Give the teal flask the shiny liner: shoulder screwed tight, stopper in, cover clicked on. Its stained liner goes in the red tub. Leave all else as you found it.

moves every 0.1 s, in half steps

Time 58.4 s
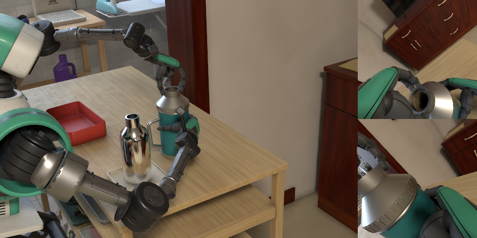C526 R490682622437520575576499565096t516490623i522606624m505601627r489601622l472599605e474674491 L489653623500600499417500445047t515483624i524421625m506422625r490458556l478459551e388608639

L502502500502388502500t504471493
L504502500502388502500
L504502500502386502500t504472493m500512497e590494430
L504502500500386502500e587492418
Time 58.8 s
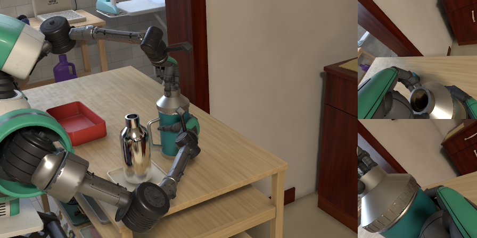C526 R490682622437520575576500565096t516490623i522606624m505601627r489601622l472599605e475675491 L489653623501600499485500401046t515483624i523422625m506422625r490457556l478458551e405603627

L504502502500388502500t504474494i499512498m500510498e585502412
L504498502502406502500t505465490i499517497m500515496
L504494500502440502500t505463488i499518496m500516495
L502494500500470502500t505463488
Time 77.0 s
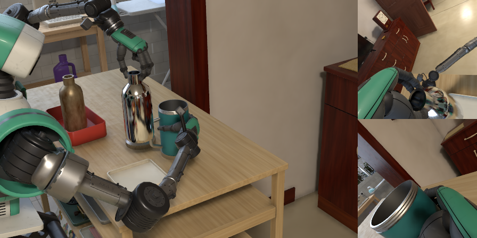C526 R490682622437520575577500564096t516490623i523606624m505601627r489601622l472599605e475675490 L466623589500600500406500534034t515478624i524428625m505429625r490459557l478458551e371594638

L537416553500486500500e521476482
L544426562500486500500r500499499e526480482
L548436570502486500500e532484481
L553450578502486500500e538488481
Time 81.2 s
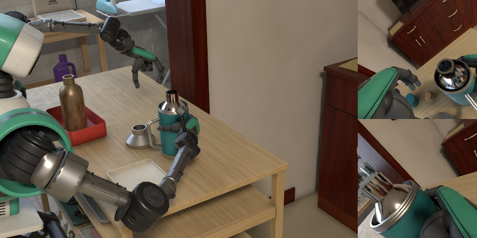C526 R490682622437520575576499564096t516490623i522606624m505601627r488601622l472599605e474675491 L470650636501600500412501453063t515492624i524414625m507414625r490460565l479461559e364600642

L441574537500474502500e456550520
L452584530500474502500e469550517
L464592523500472502500e485544513
L473596516500474502500e497546512
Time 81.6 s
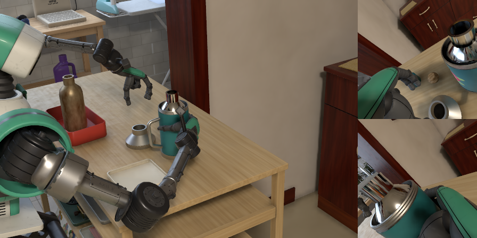C526 R490682622437520575576499564096t516490623i522606624m505601627r488601622l472599605e474675490 L458670643500600500425500434063t515492624i524414625m507414625r490460566l479461560e356611646

L485592511500476500500
L491584507500478500500
L496564502502482500500
L498544500502488500500
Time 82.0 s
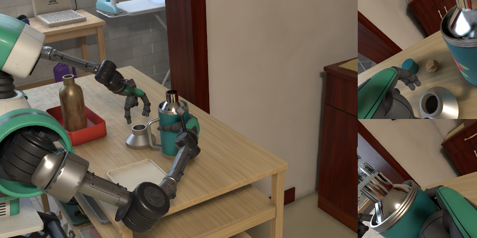C526 R490682622437520575576499564096t516490623i522606624m505601627r488601622l472599605e475675490 L456686645500600500435500424063t515492624i524414625m507414625r490460566l479461560e359617648

L500522500
hold
hold
hold
L500518500
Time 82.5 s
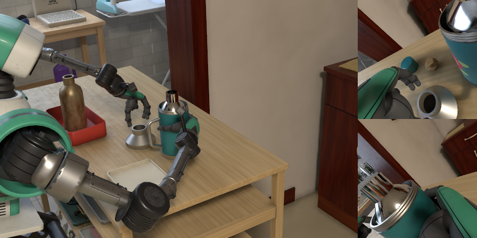C526 R490682622437520575576499564096t516490623i522606624m505601627r488601622l472599605e475675490 L456688645501600500436501423063t515492624i524414625m507414625r490460566l479461560e360618648

L502536500t500497500i500503500m500503500e510522501
L502542500t500491500i500508500m500509500
L500536500t500488500i500512500m500512500
L500522498t500489500i500512500m500512500
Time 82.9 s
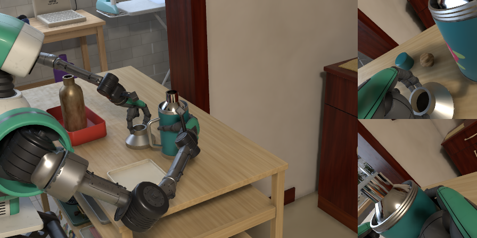C526 R490682622437520575576499564096t516490623i522606624m505601627r488601622l472599605e474674491 L456696645500600500436500423048t514485624i524422626m506422626r490460566l479461560e362622648

Lt501495500i499502500m500502499
Lt502480496i499507498m500508497r500500498l500500498
Lt504466491i498514497m499514495r500500497l501500497
Lt505463489i498517497m499517495
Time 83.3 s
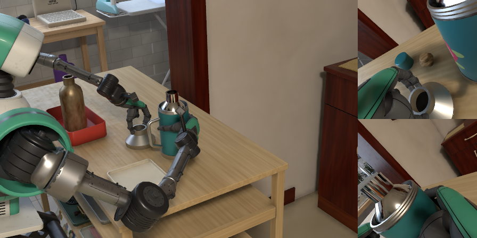C526 R490682622437520575576499564096t516490623i522606624m505601627r488601622l472599605e474674491 L456697644500600500436501423046t514483624i524422625m506423625r490460564l479461558e362622648

Lt505462488i498521496m499520494r500500497l501499497
L500500500r500500497
L500480500498494502500l500500498
L500456500498488502500t504465489i498520496m500519494r500500497l500500498
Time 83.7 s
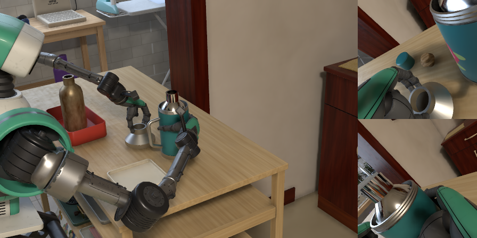C526 R490682622437520575576499564096t516490623i522606624m505601627r488601622l472599605e474674491 L456694644500600500438499421046t515483624i524422625m506423625r490460561l479460555e362622648

L502428500500480500500t503468491i498518496m500517495l500500498
L504410498502472500500t502471492i498516497m500515496r500499497l500499498
L508396495500468500500t502473494i498515498m500514497l500499498e521456490
L509392493500466500500t502475494i499514498m500513497l500499498
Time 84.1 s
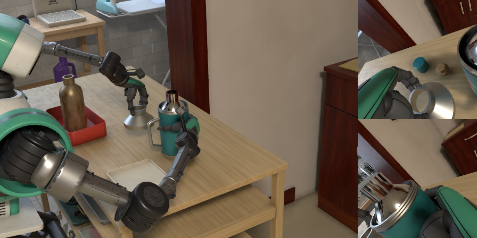C526 R490682622437520575576499564096t516490623i522606624m505601627r488601622l472599605e474675491 L457674644501600500456500410046t515484624i524422625m506423625r490459557l479459552e364615647

L513390491500464502500t502476495r499499499
L519390488500464502500i499513498m500512497l500499499
L527392484500464502500r499499499e558446473
L532396479500464502500e563442464
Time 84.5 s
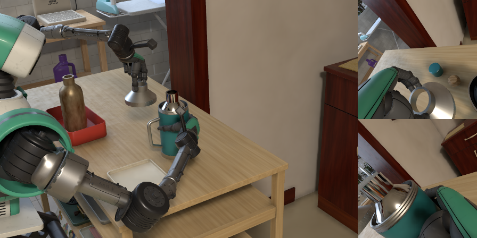C526 R490682622437520575576499564096t516490623i522606624m505601627r488601622l472599605e474675491 L462651641500600500482500402046t515484624i524422626m506423625r490458556l478458551e374605643

L542400472500466500500t502473493i498515497m500514496r500499499e570444456
L551412467500466500500t502470493i498516497m500515496e579444443
L567428458502464500500t502469492i498517497m500516495e589438422
L576448451502464500500t502467491e600452409
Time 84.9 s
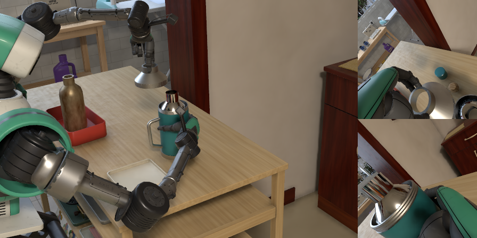C526 R490682622437520575576499564096t516490623i522606624m505601627r488601622l472599605e474675490 L474634633500600500508500400046t514484624i524423625m506423625r490457556l478458551e391593630

L582480447502466500500r500499500e605486410
L580510451500468500500t503468492e603518419
L561532464500474500500t503469492e579530439
L536540479502478498500
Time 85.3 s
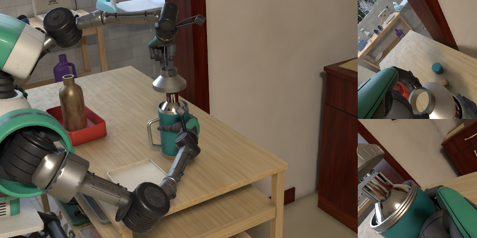C526 R490682622437520575576499565096t516490623i522606624m505601627r488601622l472599605e475675491 L488635624499600500528500404046t514484624i524423625m506423625r490457556l478458551e411594612

L515548491502478498500t503471493i498515497m500514496
L504552500500476498500t503472493
L500548502500484500500i499514497
L500540500500494500500m499513497
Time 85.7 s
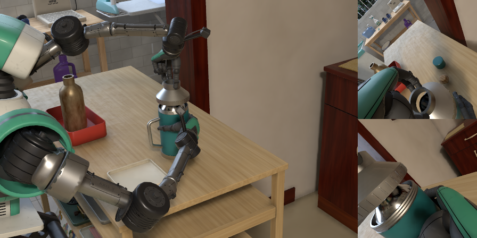C526 R490682622437520575576499564096t516490623i522606624m505601627r488601622l472599605e475675490 L490646623500600500543500410046t514484624i524423625m507423625r490457556l478458551e417600610

L500522500
L500506502
Rt496529502r501493501
hold
L500500500t502476495i498513498m500512497
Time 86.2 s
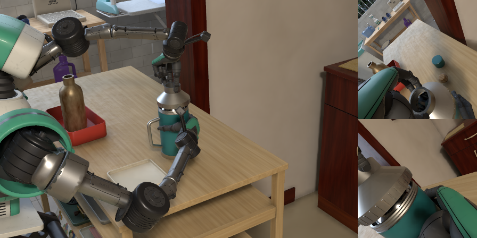C526 R490682622437520575576499564096t516490623i522606624m505601627r489601622l472599605e475675490 L490649623500600500543500410046t514484624i524423625m506423626r490457556l478458551e417601611

L496506500t502480496i498511498m500510497
L494514501t502483497i498509499m500509498
L496516502t502485498i499508499m500508498
L500514502t501485498
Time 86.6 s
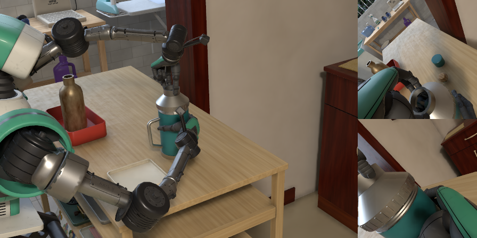C526 R490682622437520575576499564096t516490623i522606624m505601627r489601622l472599605e475675490 L489652623500600500543500410047t515485624i524422625m506423625r490457556l478458551e416602612

L500510500t501480497i499510499m500509498
L500508500t501477495i499512498m500511497
Lt501475495i499513498
Lt501476495
Lt501475495m500512497
hold
L500504500498506500500
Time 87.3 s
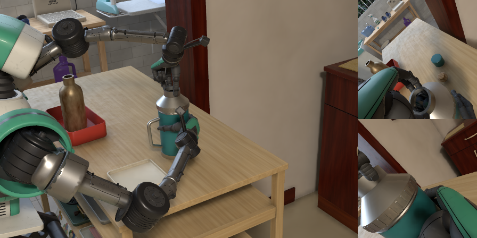C526 R490682622437520575576499564096t516490623i522606624m505601627r489601622l472599605e475675491 L489653623500600500543500410046t515484624i524422625m506423625r490457556l478458551e416602613

L500506500498546500500e470478527
L498506500500588500500
L496506500500608500500
L496508500498612502500e416490570
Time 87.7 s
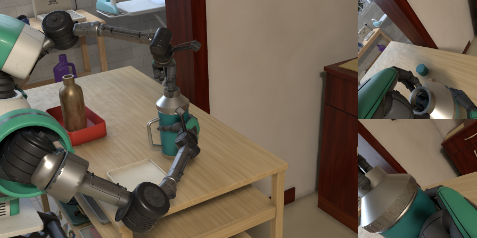C526 R490682622437520575577499564096t516490623i522606624m505601627r489601622l472599605e475675491 L489653623501600500492500400046t515484624i524422625m506423625r490457556l478458551e405598623

L498508500498614502500t500476495m500511497e415502566
L496508498498614500500e415520566
L496508498498614500500e421536561
L496508500498612500500e432542550
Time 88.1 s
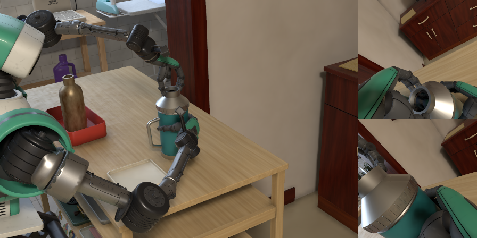C526 R489682622437520575576499564096t516490623i522606624m505601627r489601622l472599605e474674490 L489653623500600500420500440046t515483624i524422625m507422625r490457556l478458551e388601636

L496508500498606500500i498515498m500514497e453546538
L498508500498602500500t501476495e474550528
L498506500498600500500
L498506500498598500500t502477495e519566512
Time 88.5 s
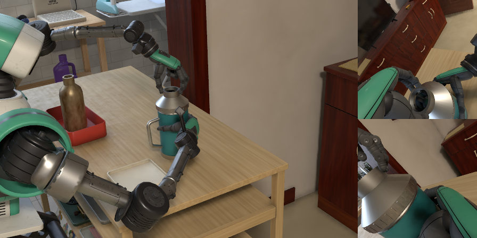C526 R489682622437520575576499564096t516490623i522606624m505601627r489601622l472599605e474675490 L489653623500600501401500512046t514483624i524421625m507422625r490457556l478458551e383610642

L498506500498602500500e542572502
L500506502498608500500
L500506502498610500500
L500504500498608500500t503478496i499514498m500513497
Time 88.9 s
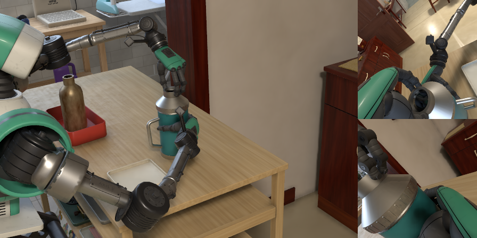C526 R489682622437520575576499565096t516490623i522606624m505601627r489601622l472599605e475674490 L489653624501600500437500578046t513483624i524422625m507422625r490457556l478458551e395622639

L500504500500592502500t502486498i499509499m500509498
L500504500500552502500t500496500i500502500m500502500
Lt500501500i500499500m500499500
L496504502500500500500i500498500m500498500
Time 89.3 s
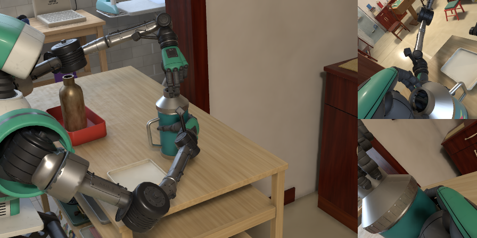C526 R489682622437520575576499565096t516490623i522606624m505601627r489601622l472599605e475674491 L489654624500600500475500597049t513485624i524421626m506422626r490457556l478458551e408622630

L498504502500486502500t500501500i500498500m500498500
L498502500500448502500t500502500i500497500m500498500e442498543
L498500500500414500500t501507500i500494500m500494500r500501502l500501501
L496500500500396500500t502506500i500496500r500500504l500500503
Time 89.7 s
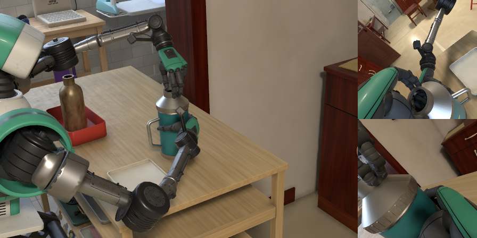C526 R489682622437520575576499565096t516490623i522606624m505601627r489601622l472599605e474674491 L489654624500600501443499582056t513488624i524417626m506418626r490457556l478458551e397622638

L498500498500390500500t502504500m500497500r500501504l500501504e415478538
L500498498500394498500l501503504
L500500498500398498500r500503504l501502505
L500500498500398500500r500502504e479456494
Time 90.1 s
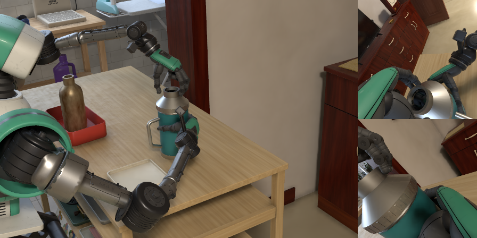C526 R489682622437520575576500565096t516490623i522606624m505601627r489601622l472599605e475675490 L488654624499600500401499517062t515492624i524415626m506414626r490459561l479461556e383616644

L500498498500398500500r500501504
L502498498502396500500t500499500r500500502l500500502
Rt497529502r499493501 L504500500502392500500r500500502e549456466
L504498500502388500500
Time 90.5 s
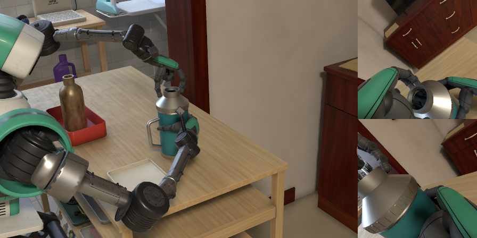C526 R489682622437520575576499565096t516490623i522606624m505601627r489601622l472599605e475675491 L488654623500600499418499443062t515491624i524415626m506415626r490460565l478461560e388607639

L502496500502388502500
L502498500502388502500e589480436
L504498500502388502500m500501500
L504498498502388502500t500499500e587496420
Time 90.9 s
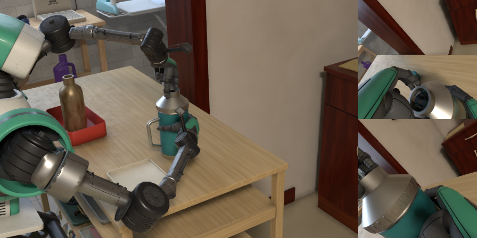C526 R489682622437520575576499565096t516490623i522606624m505601627r488601622l472599605e474674491 L489653623501600499488499401061t515491624i524415626m506415626r490460566l478461560e405603627

L502500498500390504500t501488500i499505500m500506499r500500499l501500498e585506414
L502498498500418502500t500497500i500502500m500503500r500500501l501500500
L502500498500464502500t500496500i500504500m500505500r500500501
Lt500502500i500505500m500505500r500500501
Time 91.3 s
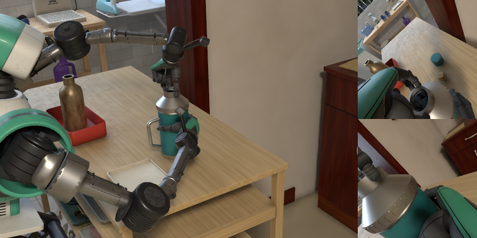C526 R489682622437520575576499565096t516490623i522606624m505601627r488601622l472599605e475675491 L489653623500600500544500410052t515486625i524418626m506419626r490460566l479461560e417605614

hold
L500502500500532500500t500499500i500501500m500501500
L500502500500576500500t501483497i499507499m500508498r500500498l500500498e448472549
L498500500500602500500t502469493i499514498m500514496r500500497l500500497
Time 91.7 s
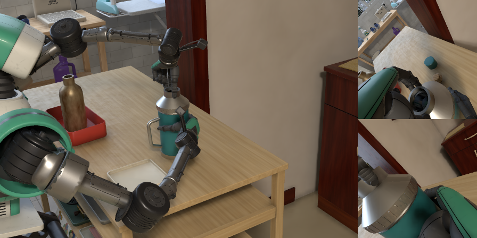C526 R490682622437520575576499565096t516490623i522606624m505601627r488601622l472599605e475675491 L489654623500600500528500404050t515486625i524420626m506421626r490460567l479461560e411602619

L496500500500610500500t502463489i498519496m499519494r500500497
L496500500498610500500r500500497l501500497e414498568
L498500500498610500500t502464489i498521496m499520494r500500497
L498500500498612500500t501467490i499520496m500519494r500500497l501499498
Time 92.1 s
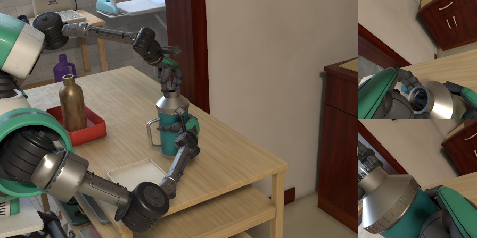C526 R489682622437520575576499565096t516490623i522606624m505601627r488601622l472599605e474674490 L489654623499600500440500420046t516482624i523421625m505422625r490460562l479461556e394602633

L498500500498612500500t500471492i499517497m501517495r500500497l500500498e428534549
L498500500498608498500t500475494i499515498m501515497l500500498
L498500500498602498500t500479495i499513498m500513497r500499497l500500498
L498500502496598500500t500483497i499511499m500511498l500499498
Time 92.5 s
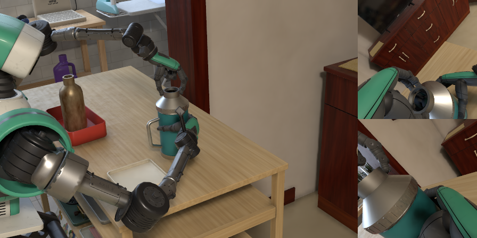C526 R489682622437520575576499565096t516490623i522606624m505601627r488601622l472599605e474675490 L488654623500600501401500487046t515482624i524421626m506421626r490460559l479460553e383610642

L500500500496598500500t500485498i499510499m500510498
L502498500498598500500t501486498i499511499r499499498l500499499
L500498500498602500500t501485497m500511497l500499499
L500498502496608500500t502482497m500512497r500499499
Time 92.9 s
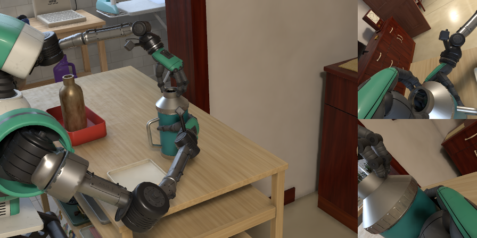C526 R489682622437520575576499565096t516490623i522606624m505601627r488601622l472599605e474675490 L489654624500600501418499557047t514483624i524421626m506422626r490459557l478459552e389619642

L502498502498608500500t502480496i499512498m500513497r500498499l500499499
L502498500500602500500t502481496i499511498m500512497r500499500
L500498498500568500500t500492499i500505499m500505499
Lt499500500i500499500m500499500r500501500l500501501
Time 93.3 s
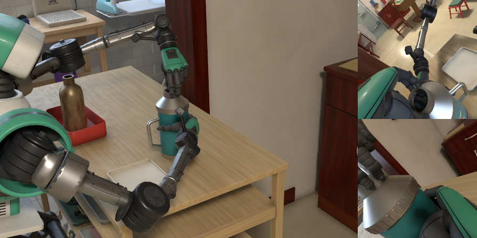C526 R489682622437520575576499565096t516490623i522606624m505601627r488601622l472599605e474674491 L489655624500600500473500596047t514484624i524422625m506422625r490458556l478458551e407622631

Lt500501500i500498500m500498500r500501500
Lt500501500i500497500m500497500
Lt500502500i500497500m500498500
Lt500505500i500496500m500496500
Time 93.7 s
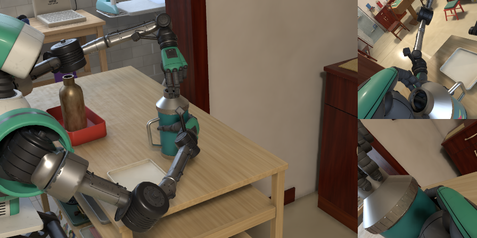C526 R489682622437520575576499565096t516490623i522606624m505601627r488601622l472599605e474675491 L489654624500600500475500597053t514486624i524419625m506419626r490459556l478459552e408622630

Lt501506500i500496500m500495500r500501502l501500502
Lt501504500i500498500m500497500r500501506l501502506
L500500500500488500500r500501505
L500500500500450500500l500500503e444498543
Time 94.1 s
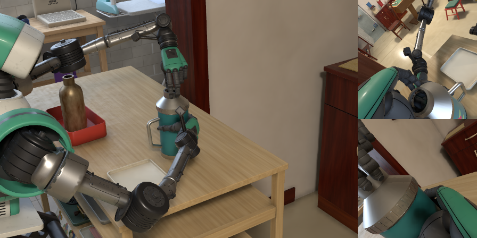C526 R489682622437520575576499565096t516490623i522606624m505601627r488601622l472599605e474675491 L489654624500600500471500596061t515491625i524415625m506415626r490460561l479461556e407622631

L500500502500414500500r500500502l500500502
L498500500498396500500m501500500r500500502
L498500498498390498500r500500502e413480540
L500500498500394498500r500500502l501500501
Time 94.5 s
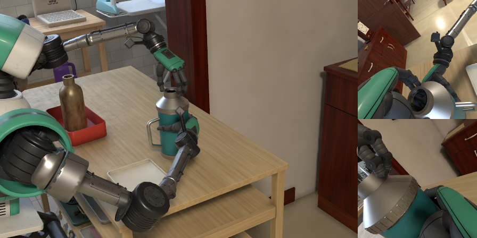C526 R489682622437520575576499565096t516490623i522606624m505601627r488601622l472599605e475675490 L488654624499600500415499553061t515491625i524415625m506415626r490460564l478461558e389620642

L500500498500400498500r500500502
L502500498500402500500r500500502
L502500498500400500500l500500501e505452486
L502500498502396500500
